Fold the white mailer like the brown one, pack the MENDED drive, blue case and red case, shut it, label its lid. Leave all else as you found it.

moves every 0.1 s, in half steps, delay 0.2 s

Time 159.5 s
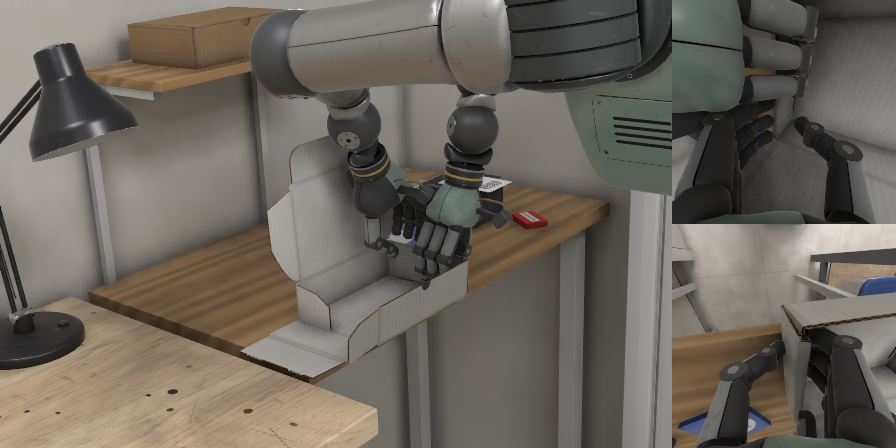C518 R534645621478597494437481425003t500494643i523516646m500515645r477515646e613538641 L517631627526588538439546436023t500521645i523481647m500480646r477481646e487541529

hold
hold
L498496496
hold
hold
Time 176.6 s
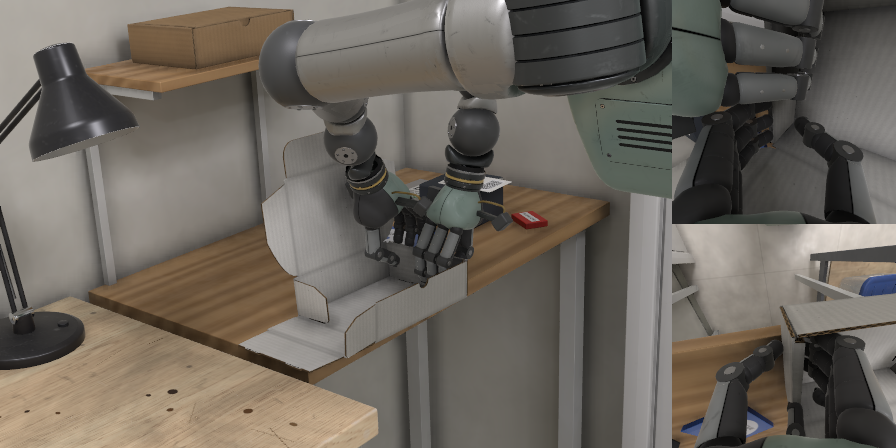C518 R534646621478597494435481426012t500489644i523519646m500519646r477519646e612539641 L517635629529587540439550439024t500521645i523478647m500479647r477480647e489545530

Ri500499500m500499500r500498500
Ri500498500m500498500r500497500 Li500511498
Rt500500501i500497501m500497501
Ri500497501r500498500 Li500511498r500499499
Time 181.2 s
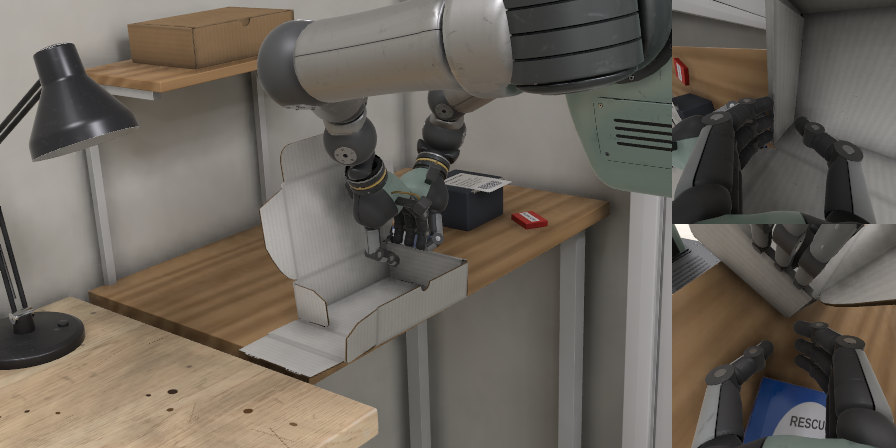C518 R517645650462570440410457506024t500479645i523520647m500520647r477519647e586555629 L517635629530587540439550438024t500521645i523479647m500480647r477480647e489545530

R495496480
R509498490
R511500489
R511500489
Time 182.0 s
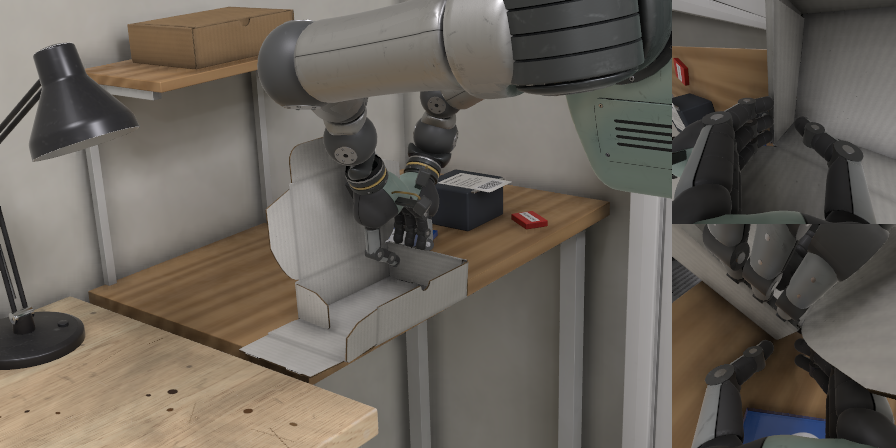C518 R515645643461571441410456507024t500479645i523522647m500520647r477519647e589552632 L517635629530587540439550438024t500521645i523479646m500480647r477480646e489545530

Ri500495499
hold
Ri500494498 Lr500501501
hold
Ri500494498 L498532490
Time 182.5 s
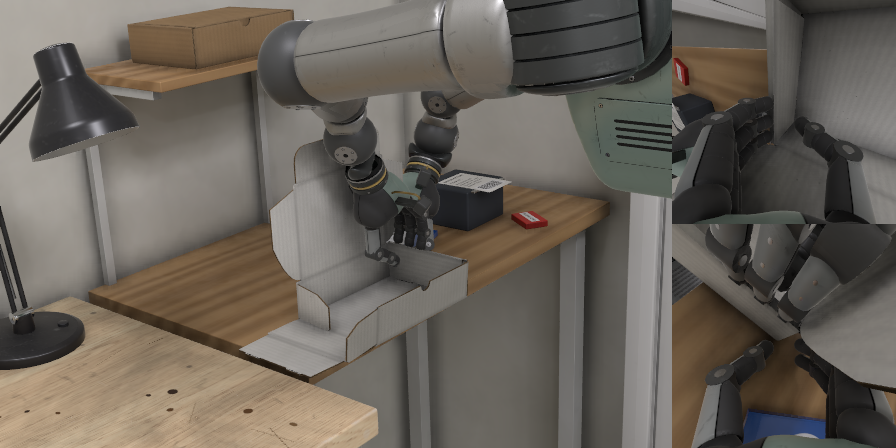C518 R515645643461571441410456507024t500479645i523522647m500520647r477519647e590552632 L517635629530587540439550438024t500521645i523479647m500480647r477480646e489545530

Ri500494498 L496536490
Ri500493498 L495538488
L495542488
Li500515497r500501499
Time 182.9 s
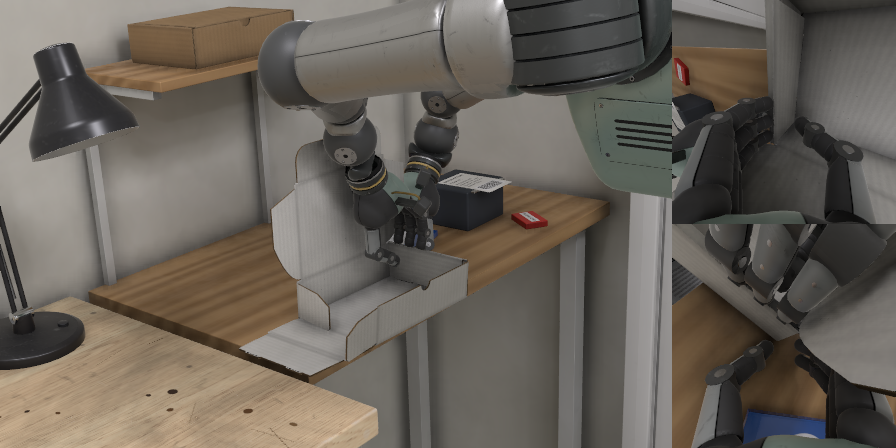C518 R515644643461571441410456507024t500479645i523521647m500520647r477519647e590552632 L517635629530586540439550439024t500521645i523479647m500480647r477480647e489545530

hold
Ri500492498
hold
Li500516498m500501501
Ri500491498
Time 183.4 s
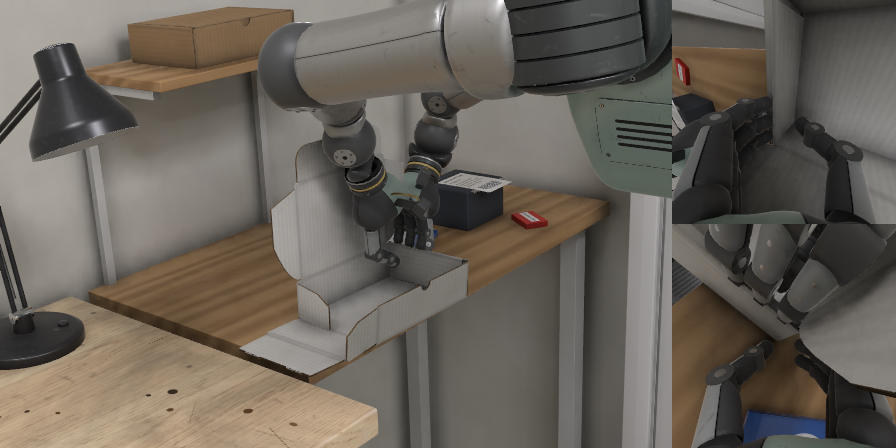C518 R515644643461571441410456507024t500479645i523521647m500520647r477519647e590552632 L517636629530586541439550439025t500521645i523478646m500479646r477479646e489545529

Li500517498
L497542488498500504500m500502501r500502500
Ri500491497 L495544486502500500500
L495544486506498498500i500518497
L495544486506498496500
Ri500491497 L497544486506500496500m500503500r500503499
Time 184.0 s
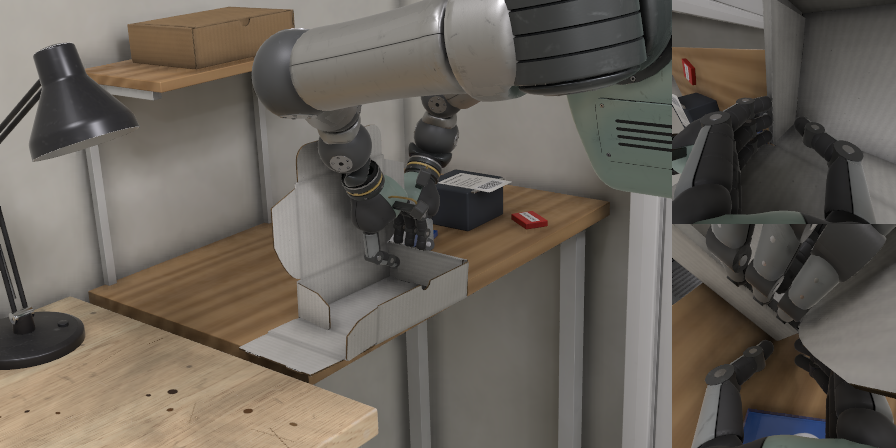C518 R515644643461571441410456507024t500479645i523520647m500520647r477519647e590552632 L517636628534583544441555441025t500521645i523478647m500479647r477479647e487547527

L497544488506500496500i500519496
Ri500491497 L497546488504498500500i500520496m500504500r500504499
L497546488i500521496m500505500
L497548486r500505499
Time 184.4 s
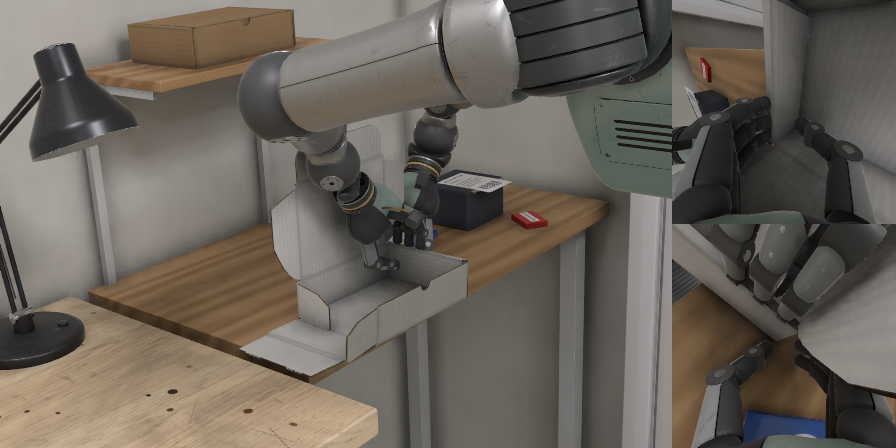C518 R514644642461571441410456507024t500479645i523520647m500520647r477519647e590552632 L517637628541576551446565446026t500521645i523477647m500478647r477478647e484552522

L497550488i500523495m500506499
L497550488m500507499r500506499
Li500525494m500508499
Li500525493r500507498
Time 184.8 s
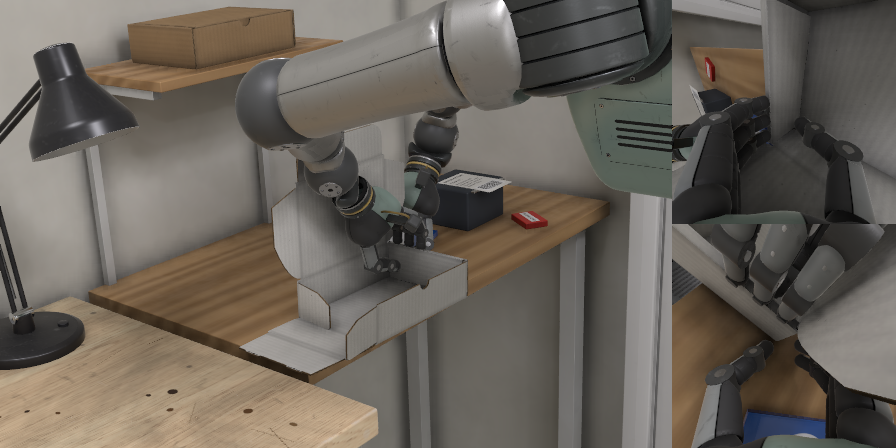C518 R514644643461571441410456507024t500479645i523520647m500520647r477519647e590552632 L517637628541574553447567448027t500521645i523476648m500477647r477478647e483553520

Li500526493m500509499
Li500527493r500508498
Li500527493m500510499
Ri500490497 L497550486i500527492
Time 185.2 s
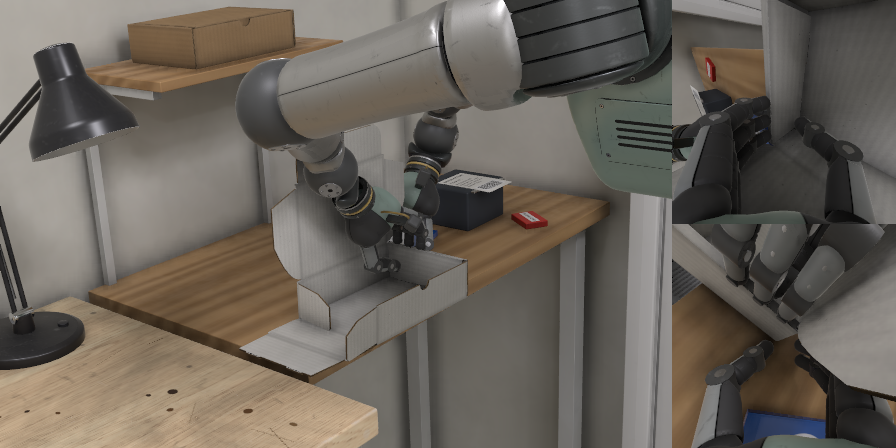C518 R514644642461571441410456507024t500479645i523520647m500520647r477519647e590552632 L517637628541574553447567448026t500521645i523476647m500478647r477479647e483553520

L497552486i500528492m500510498r500508498
L497556486m500511498
L495560484i500528492r500508498
L495564482i500529491
L495566482m500511498r500508498
R500500500500500500500 L500502502500500500500t500501500
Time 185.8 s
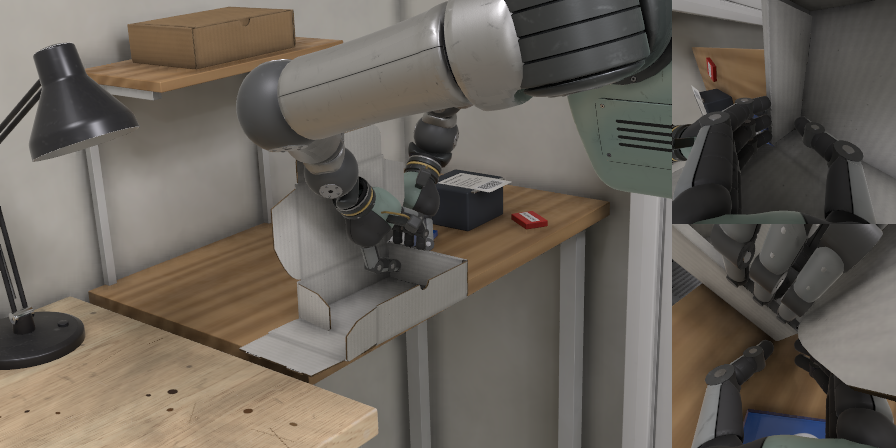C518 R514644642461571441410456507024t500479645i523520647m500520647r477519647e590552632 L517637628542573554447568449026t500521645i523477647m500478647r477479647e483554520

hold
R502500502 Lm500508499r500503500
Li500518494m500499501r500496501
Ri500495498 Li500515495m500496501r500494501
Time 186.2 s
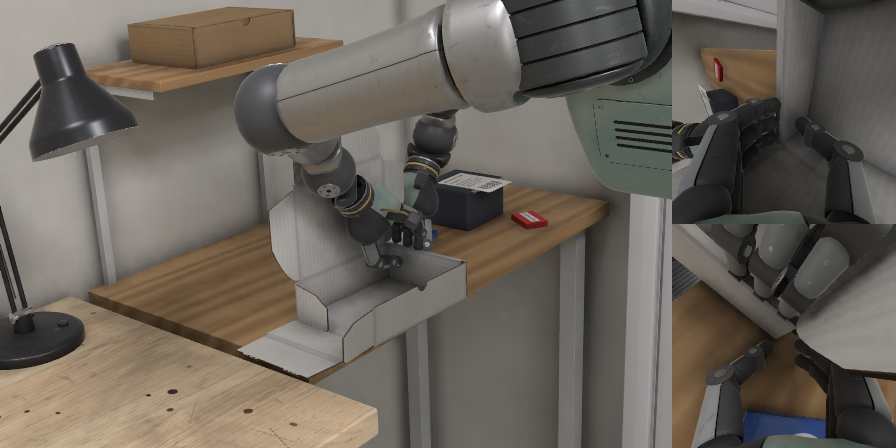C518 R514645643461571441410457508024t500479645i523516646m500520647r477519647e590552632 L518635630544571554449570450017t500522645i523488644m500487645r477486645e483554519

R504500498i500497499r500501500 L494512490t500499500i500513496m500495501r500495501
R509502520t500497500i500501499m500503500r500504500 L493492482496496504500t500503500i500508497m500491501r500494501
R518502543i500502499 L490466468496488504500t500506500i500503498m500489501r500492501
R542492544512492499500i500506501 L483450439494470502500t500507500i500496499m500489500r500492500e447476435
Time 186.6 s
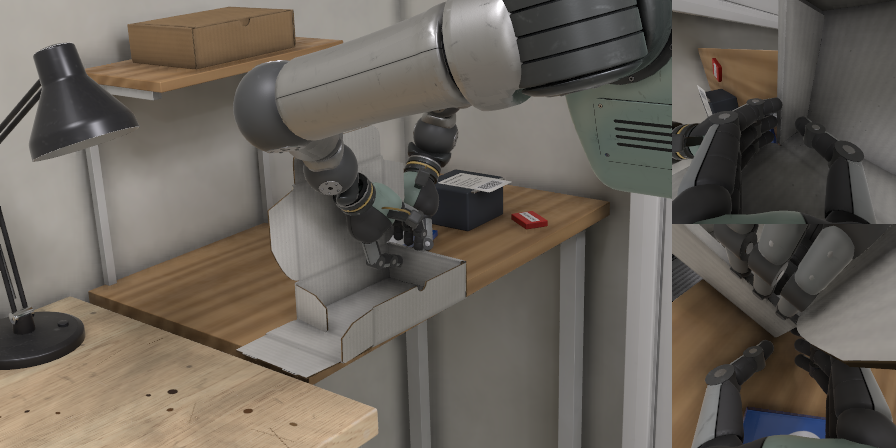C518 R514645644461571441410456508024t500478645i523515646m500520647r477520647e590552632 L518635629543573554448569449020t500522645i523489645m500484646r477481646e482554519

R569480527526482501500i500507502r500501500 L473448407490450502500t500506500i500484503m500493500
R582470502536474502500t500498500 L471460395488442501500i500481504
R581464484542468500500e600446543 L473468397486444501500i500485503
R566460467544464500500e595458527 L469480399486446501500i500491501
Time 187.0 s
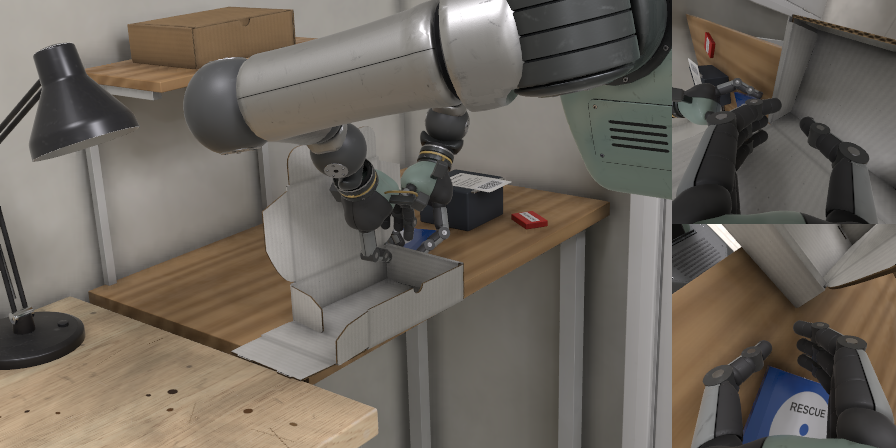C518 R524643653465577447410456494029t500476645i523521646m500523647r477523647e593548634 L512626615526577558464564432038t500528645i523485644m500473646r477473646e472550506

R550458453546462500500i500501500e587460518 L461492398486442501500
R531454436550462499500e569454511 L457504392486440501500i500498500
R510446419552462499500 L456508386486438501500
R486458413548464492500 L466516386486440501500e493494476
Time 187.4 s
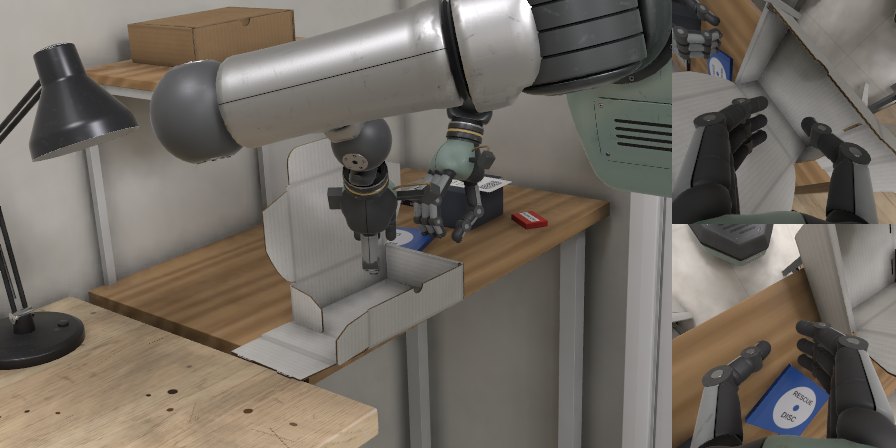C518 R538635646476592469417464458030t500475645i523522647m500523647r477523647e617537642 L505623593501582557497557418040t500530645i523473646m500473646r477472646e466548490

R456480420541466480500 L480528387484440501500
R447498443529476477500 L490530414488454501500
R467502472515488485500 L494520456492474500500
R490500491506496494500 L499508484
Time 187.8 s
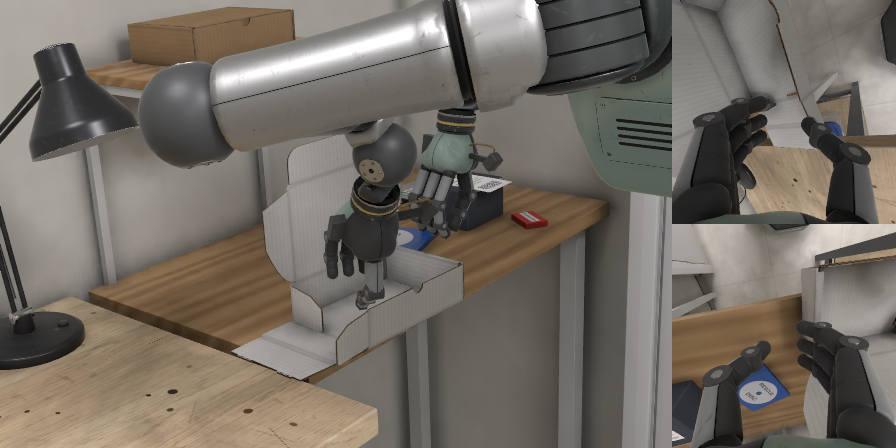C518 R534628630488599496430489429030t500475645i523523647m500523647r477523647e614528642 L499626569480587544533549419040t500530645i523473646m500473646r477472646e464547483

L508500496498498500500
L508498498
hold
hold
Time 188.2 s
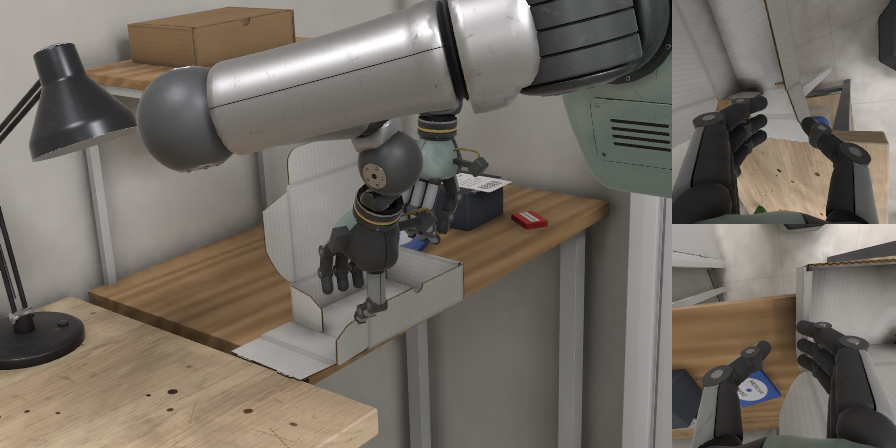C518 R531628629493600500432495427030t500475645i523523647m500523647r477523647e603527640 L498628565477588541539547421040t500530645i523473646m500473646r477472646e464548484

hold
hold
R502500498 L502502502
hold
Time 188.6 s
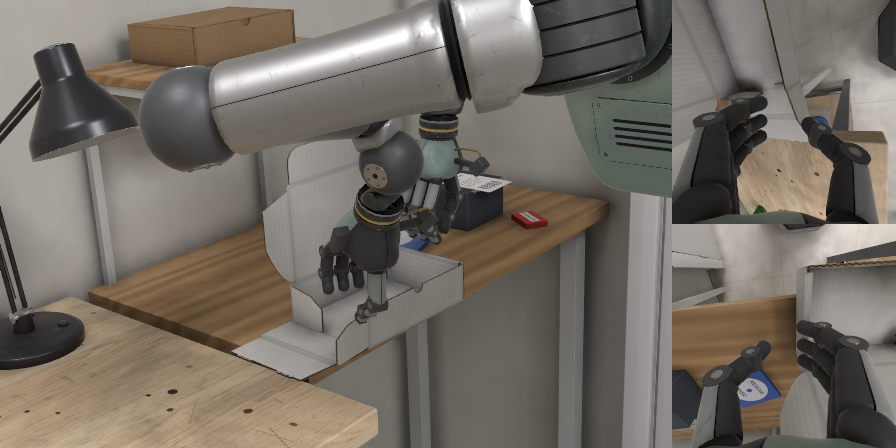C518 R531628628493600500432495427030t500475645i523523647m500523647r477523647e603527640 L498628565477588541539547421040t500530645i523473646m500473646r477472646e464548484

hold
hold
hold
R498512490500502500500 L504500494
R497522482 L506500492502500500500
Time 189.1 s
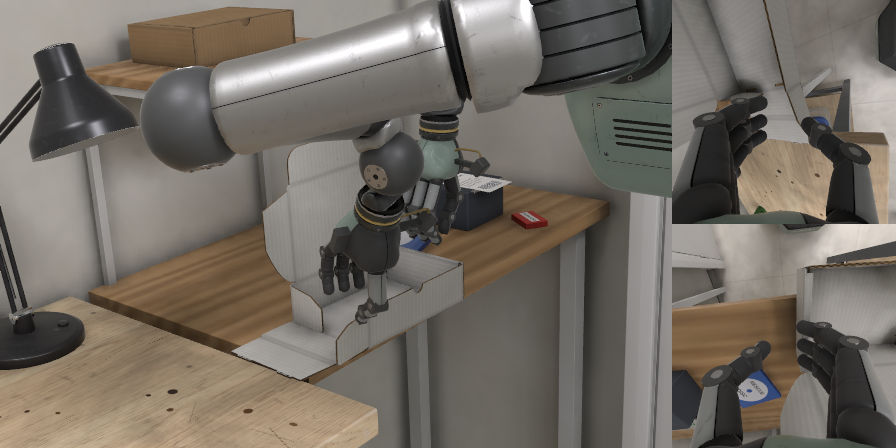C518 R531628628493600500432495427030t500475645i523523647m500523647r477523647e603527640 L498629566477588541539547421040t500530645i523473646m500473646r477472646e465548485

R497524484500502500500 L506498492
R499520490 L506498492502502500500
R502520496 L508498492502502502500
R504526498 L506502494502502502500
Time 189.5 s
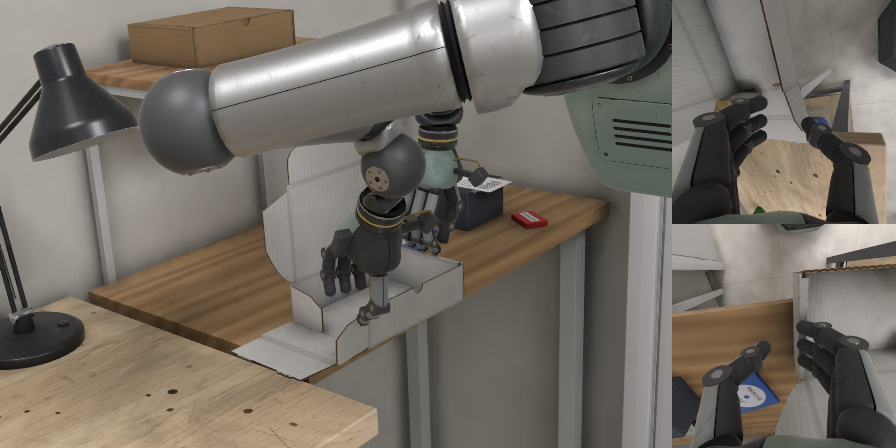C518 R530632626493600500431495428030t500475645i523522646m500523647r477523647e602530640 L499629565477588541539547421040t500530645i523473646m500473646r477472646e464549484

R510526498i500504502m500503501 L504518498502500500500
R514524497502498498500i500506503m500505502 L498534502
R518524497i500507504 L496540504
R522524495i500507504m500506502r500502501 L494538504500502500500e503516490
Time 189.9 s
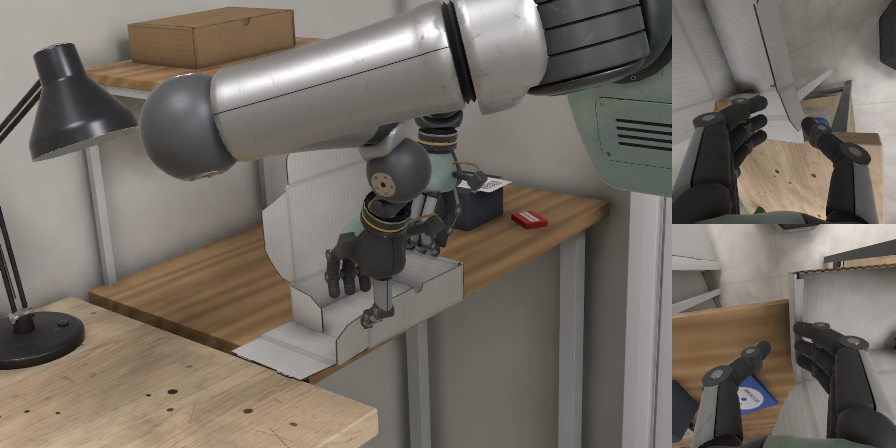C518 R530633626491600499431493428027t500475645i523519644m500520645r477522646e602530640 L500630563477587543538549421040t500530645i523473646m500473646r477472646e465550482

Ri500507505 L481522513500504500500
Ri500508505m500506503 L465504528502508502500
Rm500506503 L462496540502514502500
Ri500508504 L468498548500520502500
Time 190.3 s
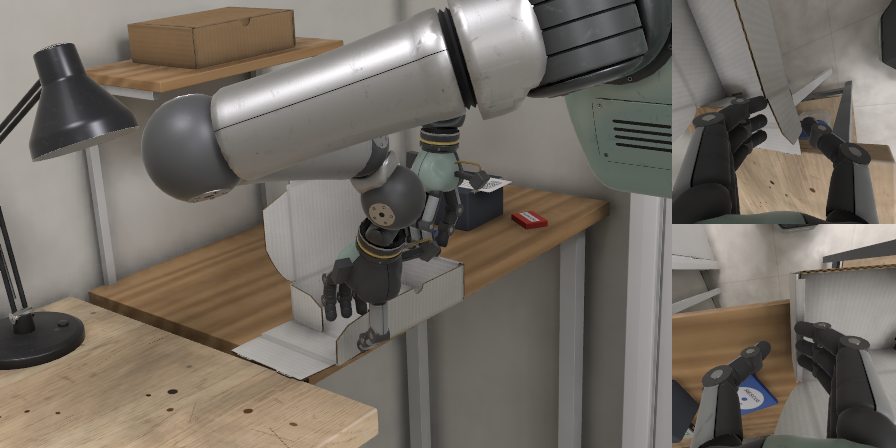C518 R530632626491600499431493428028t500475645i523521645m500521645r477523646e604530640 L497638565477587543537549421040t500530645i523472646m500473646r477472646e465554480

Ri500508504m500506502r500500501 L481498555498526502500e499484524
Re484506497 L495498558496528500500t500499500
R514528495504496496500i500508504m500507502 L507496556492530502500
L519498551488532505500
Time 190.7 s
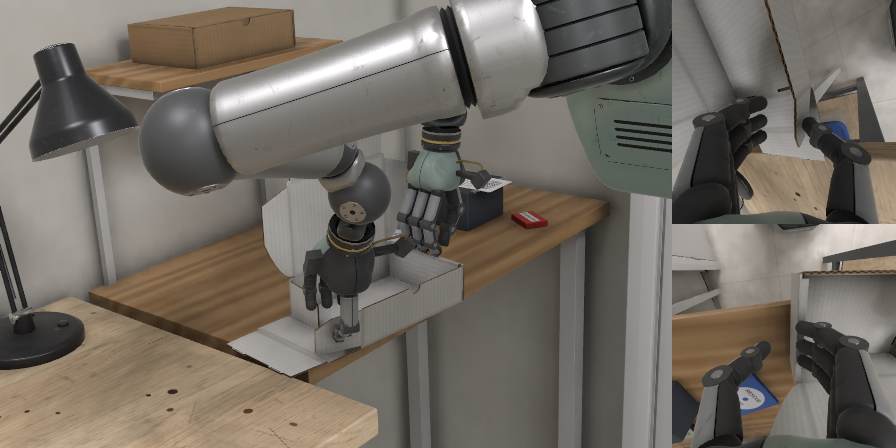C518 R531632626491600498431493428028t500475645i523522646m500521646r477522646e604530640 L490638575482587546525549416040t500531645i523472646m500473646r477472646e465551481

Ri500508504m500508502 L526500543486532505500
Rr500503501 L530502537484530503500t500498499
L530502531482528501500t500497499
L533502528480528501500
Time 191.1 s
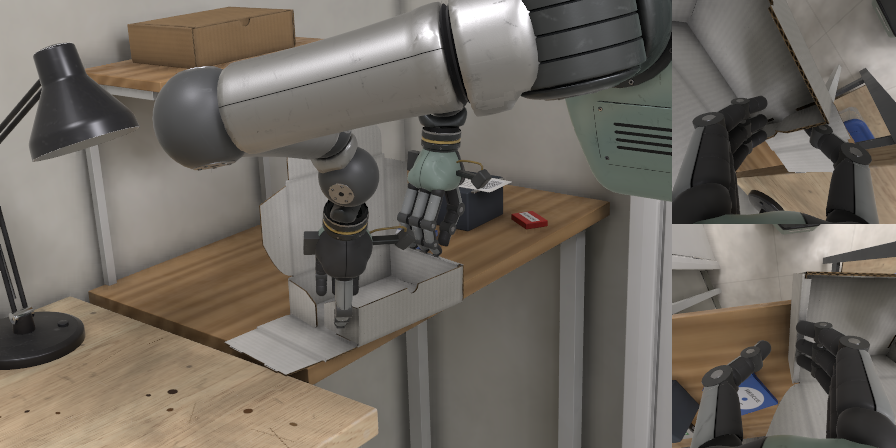C518 R531632626491600498432492427029t500475645i523523646m500522646r477522647e604530640 L494638586491590542503542409041t500531645i523472646m500473646r477472646e467549493

Rm500508503 L539502524478528503500e534482574
Ri500508505 L545502516480526505500t500498500e538482572
L545504510480526503500e537486564
L540506504482524501500
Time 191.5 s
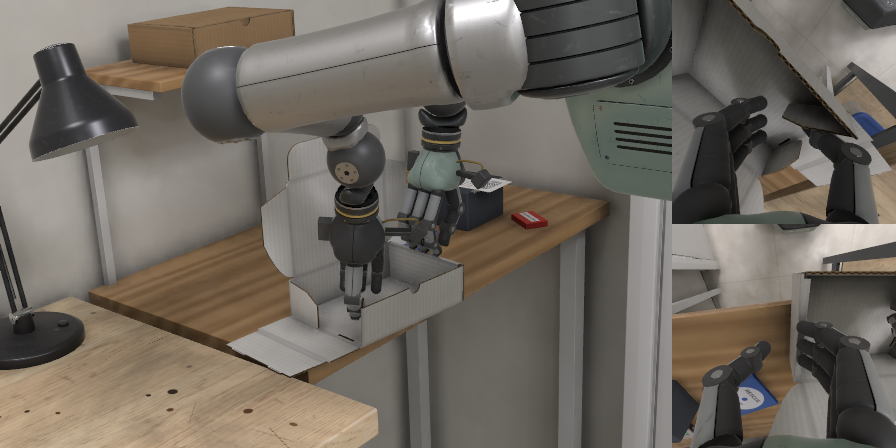C518 R531632626491600498432492427030t500475645i523523646m500523646r477523647e604529640 L501639592497596529482529406039t500529644i523472646m500473646r477472646e472546508

Rm500507502 L524502501488516501500
L510500499
Rr500499500 Lt500501500
Rm500507501r500499499 L500500498500500500500
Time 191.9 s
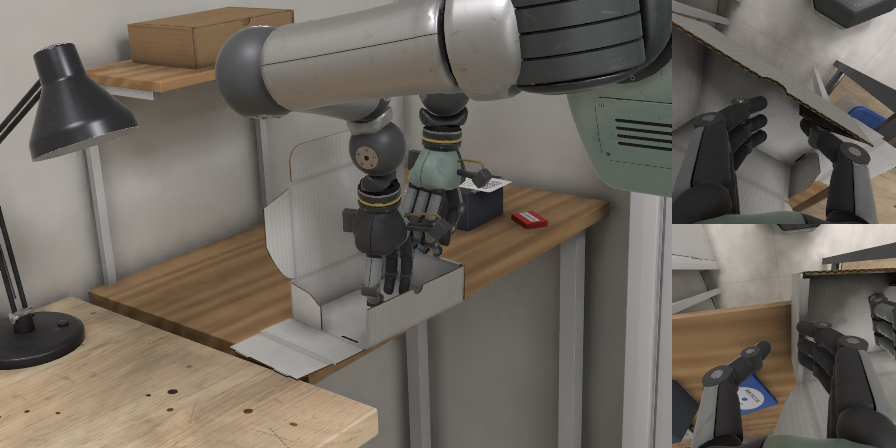C518 R531632626491600498432492427031t500475645i523523647m500524647r477525647e604529640 L509640593500598518466517407038t500528645i523472646m500473646r477472646e479544518

hold
Ri500508503r500498499 Lt500501501
Rm500506501r500499500 Lt500501501
L496496498502498500500t500502501
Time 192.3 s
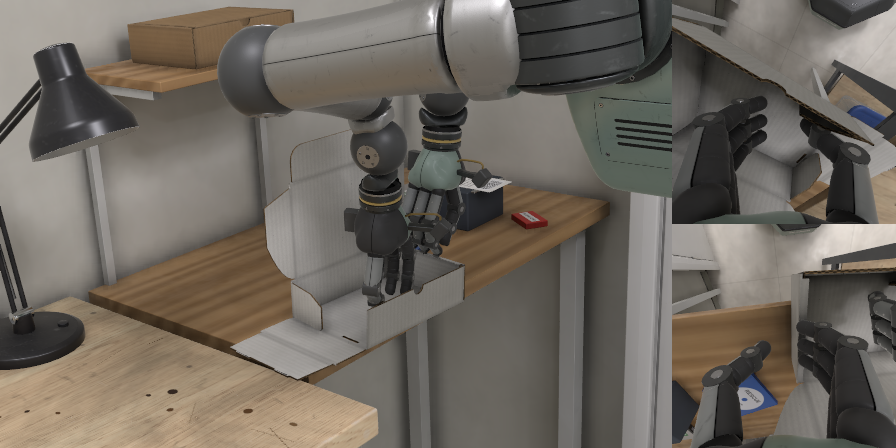C518 R531632626491600498432492427031t500475645i523523647m500524647r477524647e604529640 L509640593500598517466516408038t500528645i523472646m500473646r477472646e479544519

L480480491508486502500
R508522492 L463464484516474503500
R495500484510502492500m500505502 L457458474520470503500
R473476473511504487500m500504502 L460460468520470501500
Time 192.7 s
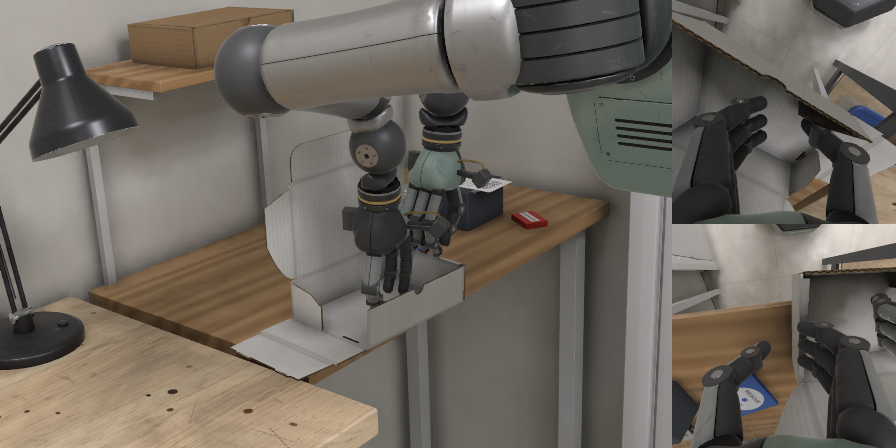C518 R531632626491600497432492427031t500475645i523524646m500524646r477523647e604529640 L508638593498598520469518407039t500530645i523472646m500473646r477472646e477543517

R438474461511504487500m500501501 L464462460520468501500
R420486454511504489500i500498499m500496499e383484450 L468466454520468503500t500500499
R428518458510502492500i500494497m500495498e389494443 L475474445520468503500
R448544471508502494500i500493497e413516448 L481484445520470503500e479502437
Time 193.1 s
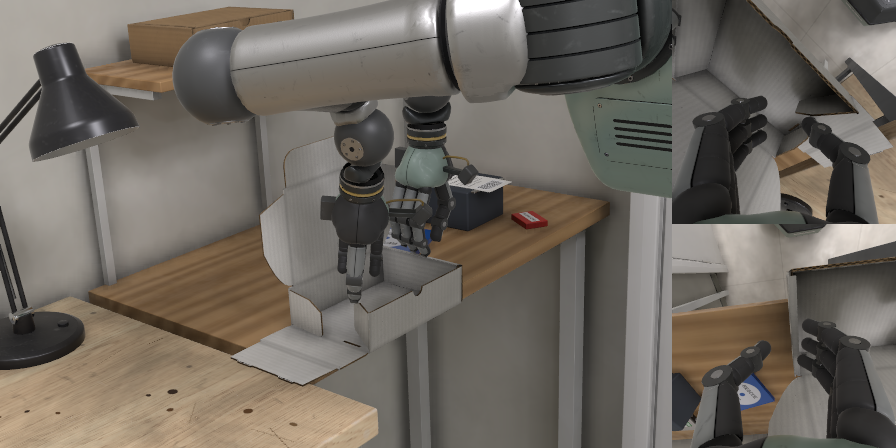C518 R525629622498600502430500428035t500475645i523530650m500528648r477523647e592527636 L499630587491594533491532406040t500530646i523472646m500473646r477472646e469542502

R473568485e446542465 L487496445520470503500e483508437
R494580496m500499500e477560481 L491506444518470501500
R504570502 L493514440518468501500
R506546502 L491516440520468503500
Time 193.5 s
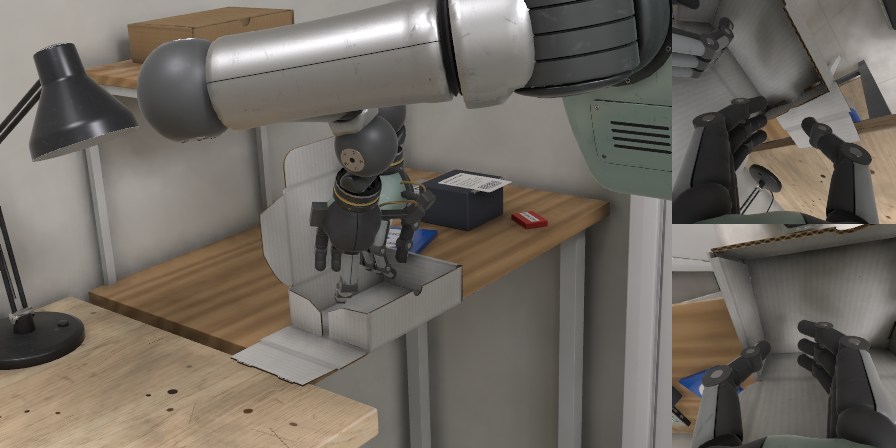C518 R513637615503600508429508430031t500475645i523524647m500524646r477523647e574530626 L493626575480588543512546412040t500530645i523472646m500473646r477472646e464542488

R504520498 L493522442520468503500
R506514500 L494528450520470503500
Ri500503502 L494536464520470503500e506530452
L495544474520470501500e505512472
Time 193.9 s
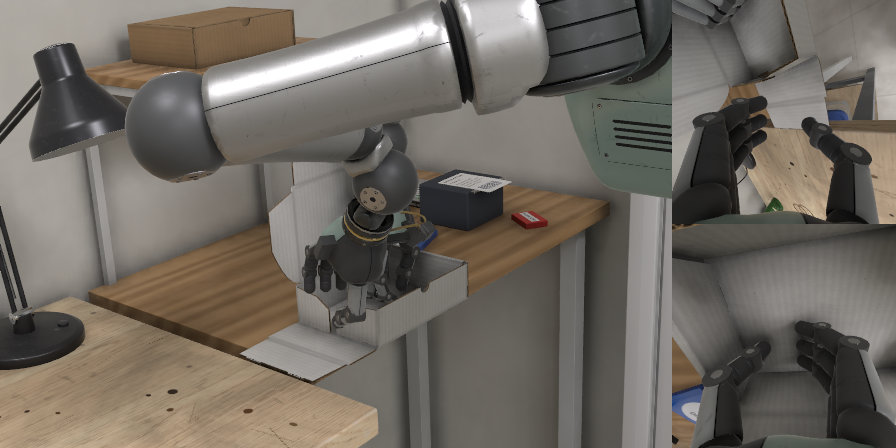C518 R512647615502600507429506430029t500475645i523521645m500522646r477522646e573537625 L491629562467581549531558425040t500530645i523472646m500473646r477472646e463549474

Ri500505503m500503502 L497550482520470501500e499490512
Rm500504502r500502501 L495544486518472503500e497478552
Ri500506503 L494528492512482503500e499480550
Ri500507503m500505502r500503501 L496510500506492502500e499488528
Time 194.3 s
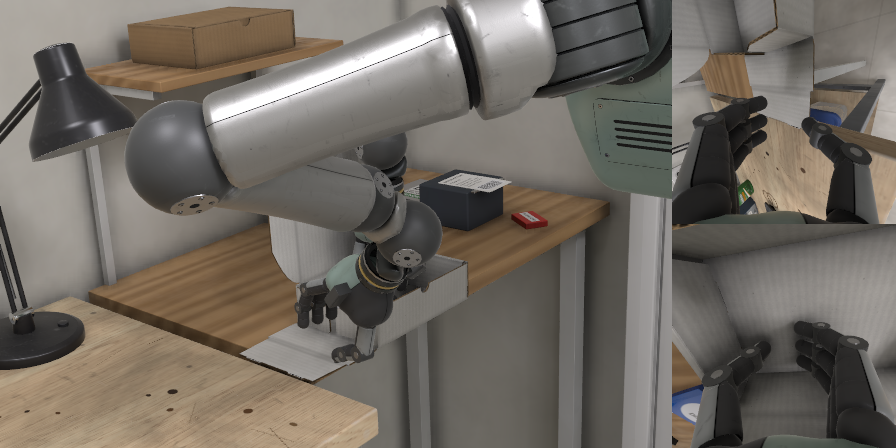C518 R512647615502600507429506430028t500475645i523520645m500521646r477522646e573537625 L489638556455573551545568443040t500530645i523472646m500473646r477472646e464552469

Ri500507503 Le501496512
Ri500508503m500505502
Rm500505502
R506514502502500498500i500508504
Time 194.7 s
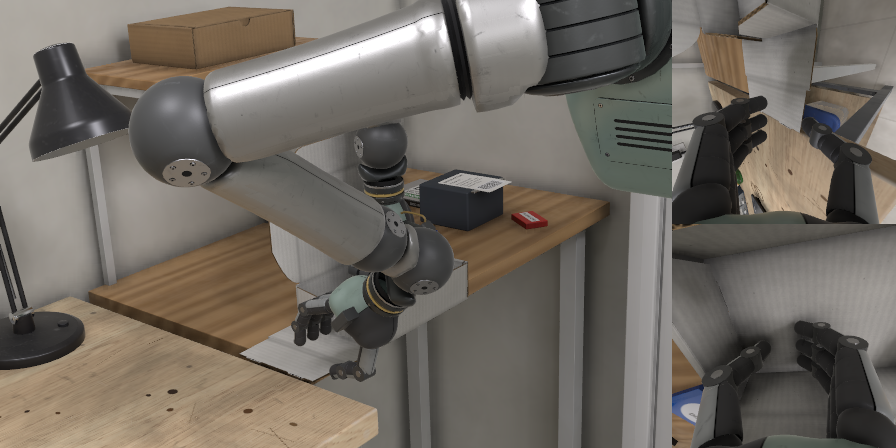C518 R512647615502600506429506430028t500475645i523521645m500521646r477522647e573537625 L488642554449569551549572451040t500530645i523472646m500473646r477472646e463549476

Ri500509504m500506502
hold
Ri500510504m500506502
hold
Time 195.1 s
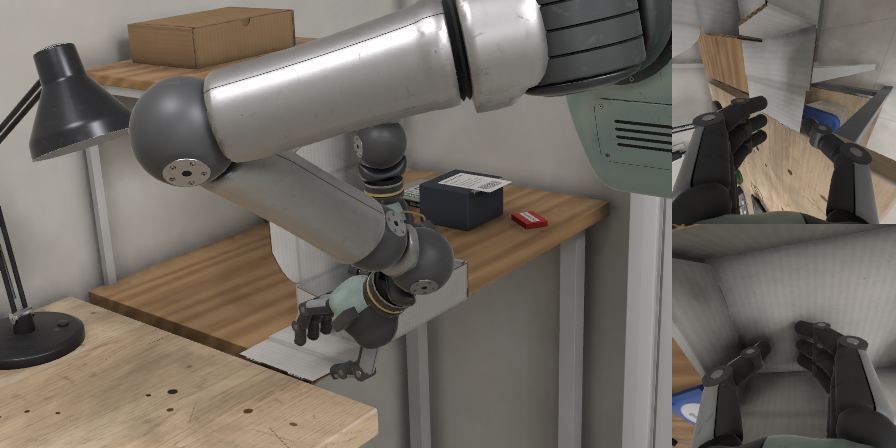C518 R512647615502600506429506430029t500475645i523521646m500522646r477523647e573537625 L488642555449569551549572451040t500530645i523472646m500473646r477472646e463549476

Rm500507502r500502500 L502500502
R506514500i500511504
Rr500502500 L502500502
Ri500512504r500501500
Rr500499500
Rm500507502
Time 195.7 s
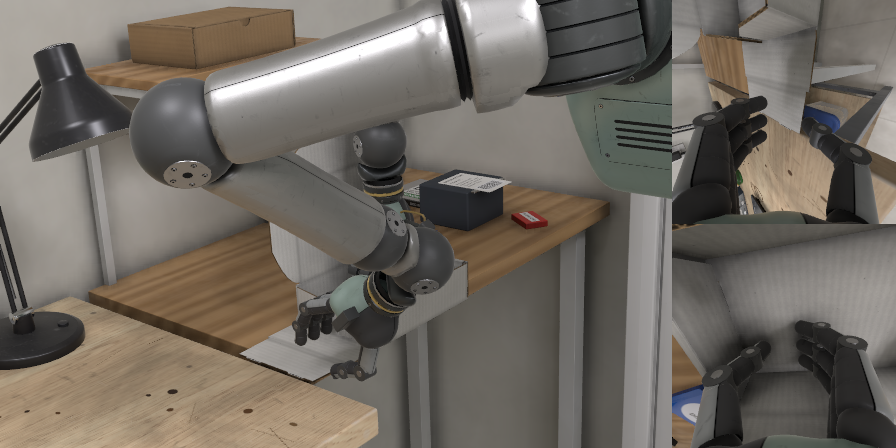C518 R512646615503600506429506430029t500475645i523521646m500522647r477524647e573537625 L488642555449569551549572451040t500530645i523472646m500473646r477472646e463549476

Ri500513504 L502514504500498500500
Rr500499500 L503540514500492500500
Rm500508502 L493540526498492500500e514548509
Ri500514503m500508501 L474516535
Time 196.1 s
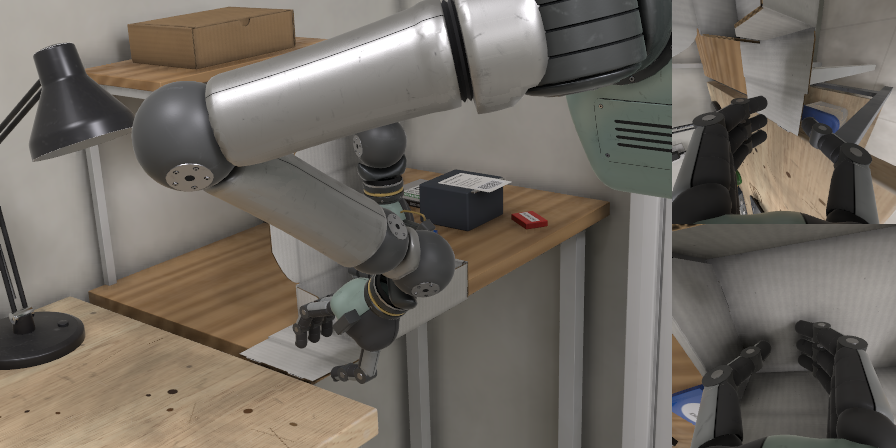C518 R513646615503600506429506430029t500476645i523521646m500522647r477524647e573537625 L488645555448569551549572451040t500530645i523472646m500473646r477472646e464550477

L472484533494506502500
Rt500499500 L489460519486516505500
Ri500514504 L501452510482524507500t500499500
Ri500515504 L504458510480530509500
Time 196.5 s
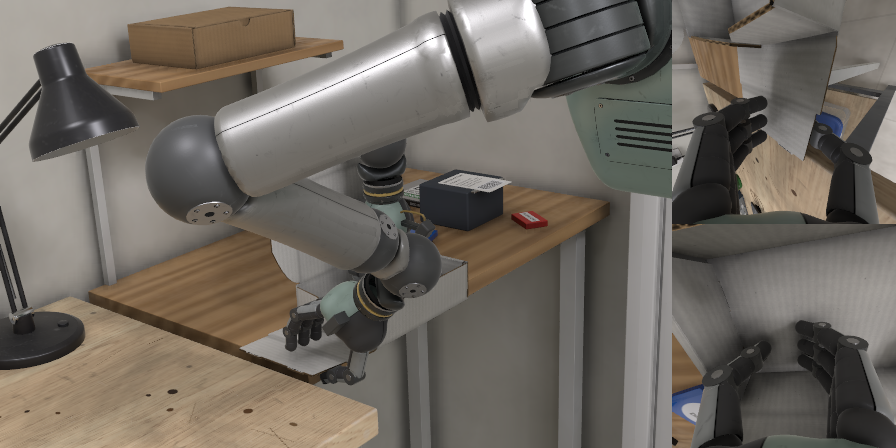C518 R513646615503600506429507430030t500476645i523522646m500524646r477523647e573537625 L484646562448571548548571448041t500531645i523472646m500473646r477472646e466558476

Rm500506502 L509466514481532511500
Rm500505502 L511470513481532511500t500497500e499496518
L515472515480532509500
Ri500516504 L517470517480534507500t500496500
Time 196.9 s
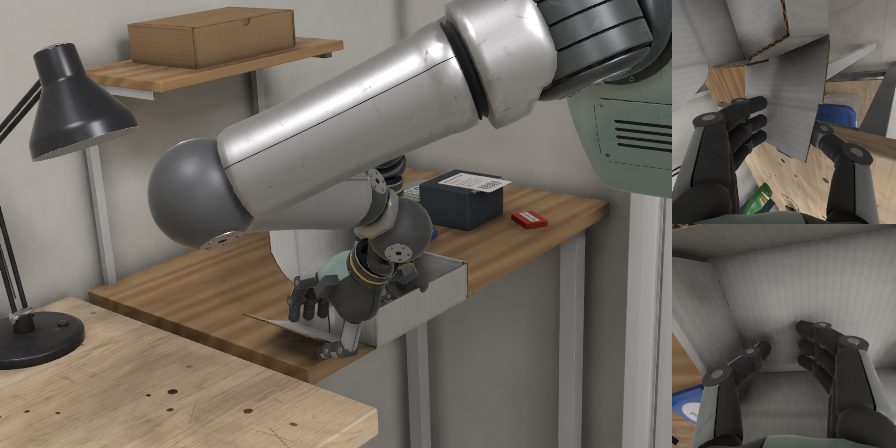C518 R512646615503600507429507430031t500476645i523522646m500524646r477523647e573537625 L486638564454574548531565430041t500532645i523472646m500473646r477472646e467562470

Rm500504502 L521470519480534505500
L523470521482534503500
L527472525482534501500t500497500
L529472527482534501500
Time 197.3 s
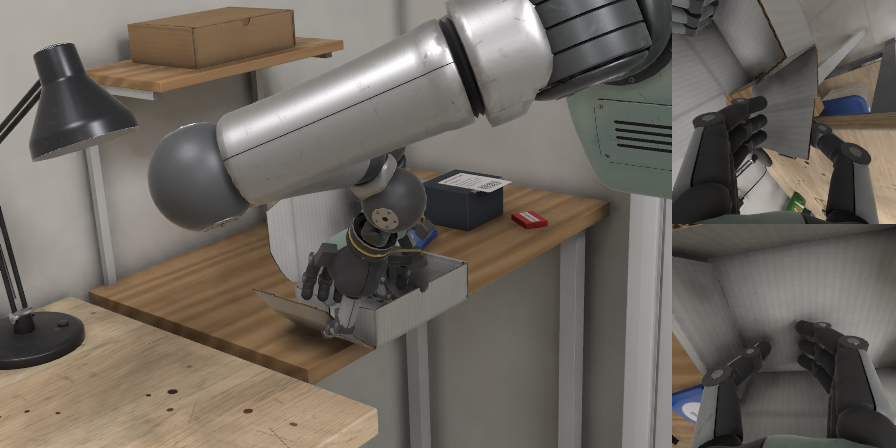C518 R512646615503600507429507430031t500476645i523522646m500524647r477523647e573537625 L490633567462579548508555417040t500530645i523472646m500473646r477472646e466560476

Rt500498500i500517504m500503502 L531474528482536499500e498466542
L534478530484534497500
L538482532482534497500
L540486534482534497500
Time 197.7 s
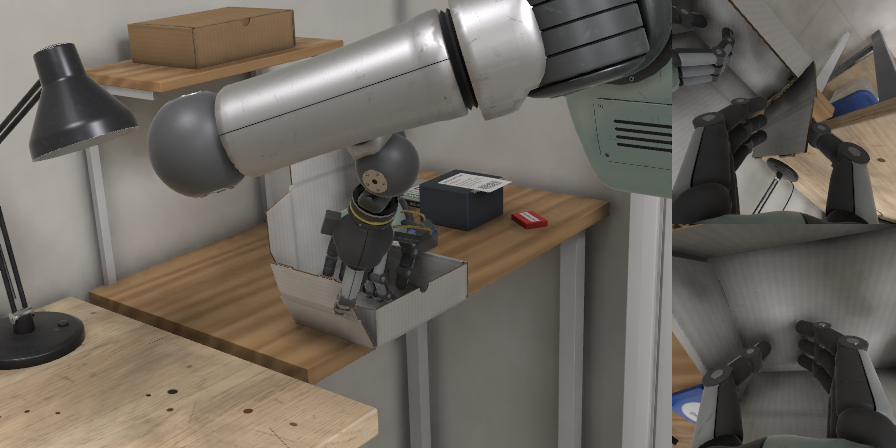C518 R512646615503600506429506430031t500476645i523522646m500524647r477523647e573537625 L496627573475585546486544411039t500529645i523472646m500473646r477472646e466554483

Ri500518503m500503501 L542490538482534499500
Rm500502501 L542494538480532501500e518464573
L542504538478532501500t500499499e524458581
L538518534478530501500e528470573
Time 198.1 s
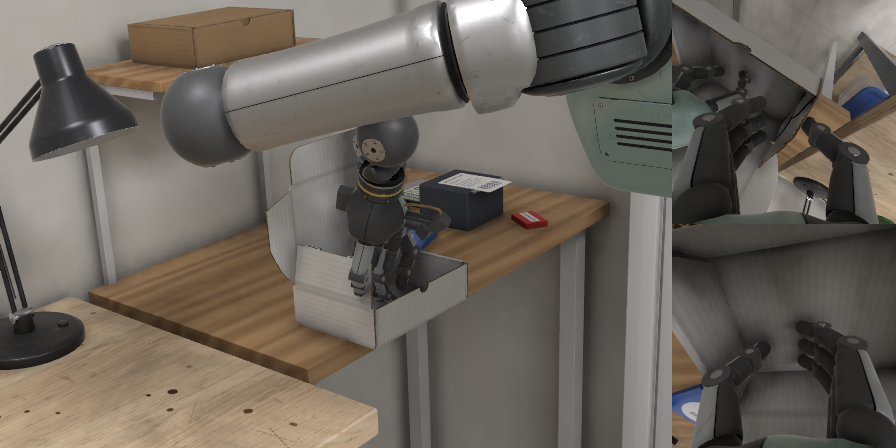C518 R512646615503600507429506430032t500475645i523522646m500524647r477523647e573537625 L504625580487591539464532412039t500529645i523472646m500473646r477472646e468550494

Ri500519504 L531522526484522501500e527478559
Rt500500499m500502501 L519514515492512500500t500493498e516482533
L506508506t500493498e507488514
Lt500494499
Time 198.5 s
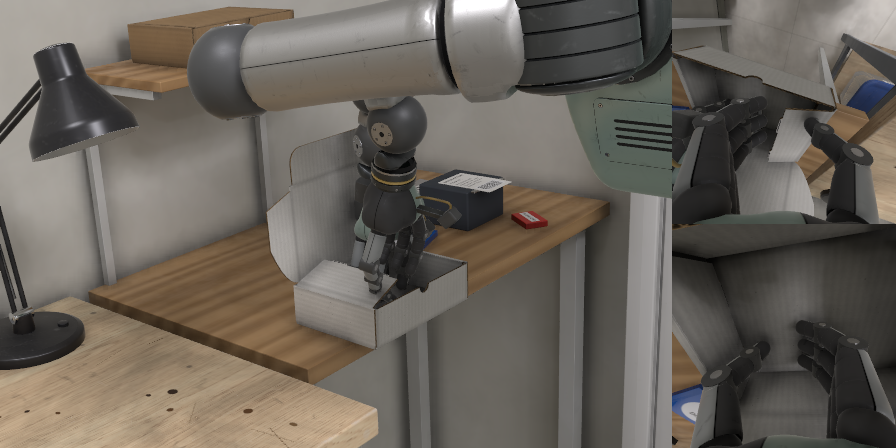C518 R512646615503600506429506429032t500475645i523522646m500524647r477523647e573537625 L511628586492596528447520417042t500533645i523472646m500473646r477472646e473542510

Rt500499500i500520503m500501501
Lt500496500
Rt500499501
L490484493498502498500
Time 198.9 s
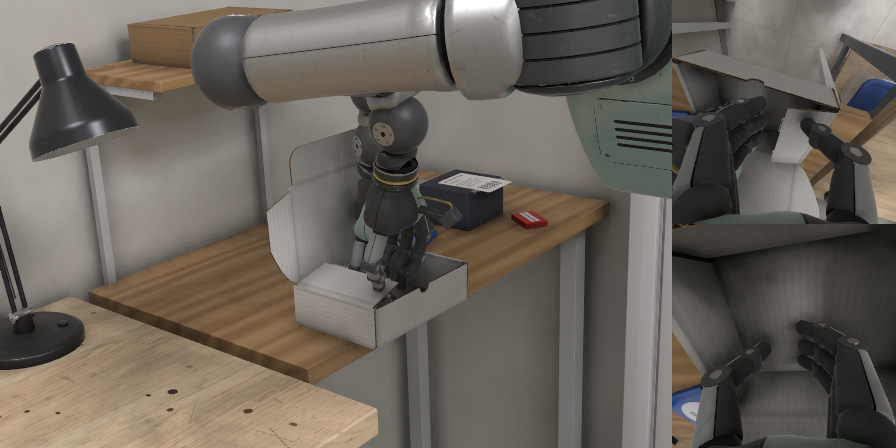C518 R512646615503600507429507430030t500476644i523522646m500524647r477523647e573537625 L511628587493596527446519418038t500528644i523472646m500473646r477472646e474540512

Rt500499501m500500501 L469452480494506498500e483452479
L440440469490508499500t500500501e472430461
L422454462490510497500e469448449
Rm500499500 L412476456490510497500t500501501e473470441
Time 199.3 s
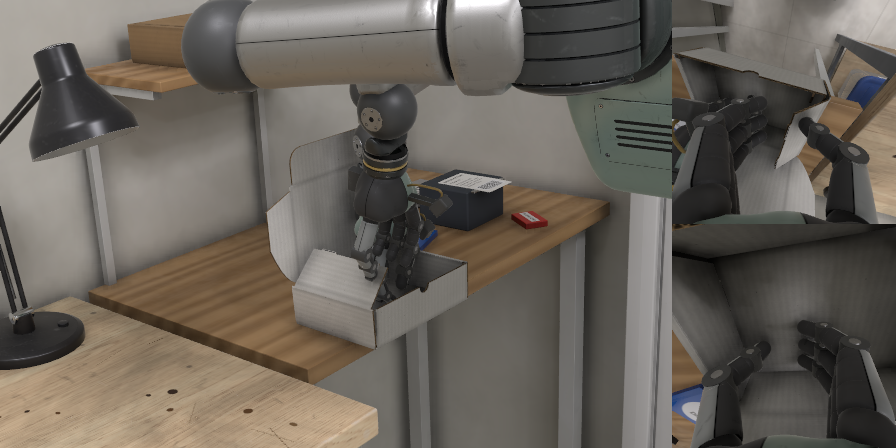C518 R513646615503600507429507430032t500475645i523524646m500524647r477523647e573537624 L507622584494597525443517419036t500526644i523472646m500473646r477472646e472535510

L411492450488510497500t500502500
Ri500517504 L411498446488510497500t500502500
Rm500498500 L415502442488512497500t500502500
L419514444490510497500
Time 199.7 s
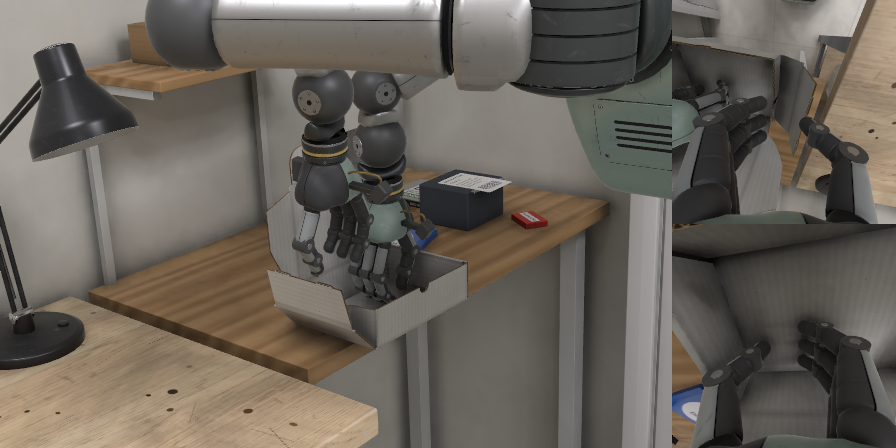C518 R512646615503600507429507430032t500475645i523524646m500524647r477523647e573537625 L489617574498599517438512423037t500528645i523472646m500473646r477472646e466527498

Ri500517504 L427532450492508496500t500501500
L448556465498506496500
Ri500516504 L473582483504504496500e497538484
L504570510506502494500
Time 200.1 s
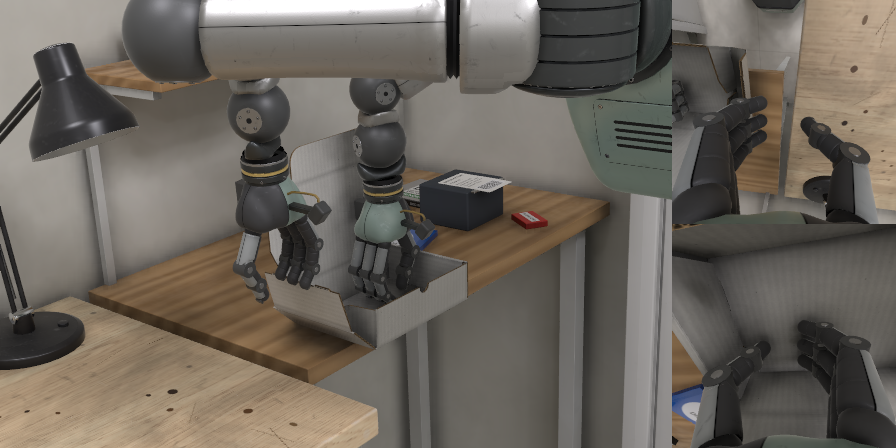C518 R512646615503600506429507430030t500475645i523524646m500523647r477523647e573537625 L472622562502599510433509427039t500529645i523472646m500473646r477472646e463528486

L538524544508500494500
L561486567510500494500
Ri500516504 L568476573510500494500
Rt500501500 L568478571504500496500
